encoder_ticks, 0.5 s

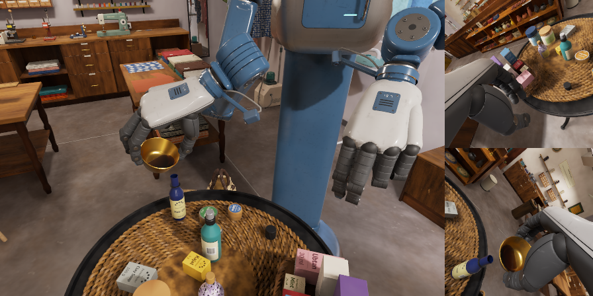R joints 18 11 -17 114 136 115 -141, 645 -375 1202, -14 -38 -91, 57 -78 24, 72, tips 21 16 177, 34 110 178, 9 110 178, -14 60 80, -31 59 72. L joints 96 33 -119 118 40 -58 89, 661 33 1199, 0 0 -100, -95 31 0, 32, tips 21 -40 177, 34 -93 178, 9 -93 177, -14 -57 94, -30 -55 84. Torso joints 708. Camera 1130 -97 1536, -83 -22 -51, -24 97 -2
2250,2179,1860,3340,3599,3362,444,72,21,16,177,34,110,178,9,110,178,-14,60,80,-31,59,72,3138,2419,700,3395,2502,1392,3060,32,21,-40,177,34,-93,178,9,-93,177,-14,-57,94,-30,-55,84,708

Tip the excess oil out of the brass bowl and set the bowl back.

2257,2179,1833,3314,3560,3365,443,57,22,31,175,33,100,177,9,103,177,-14,61,79,-30,59,73,3138,2419,700,3395,2502,1391,3060,32,21,-40,177,34,-93,178,9,-93,177,-14,-57,93,-30,-55,84,708
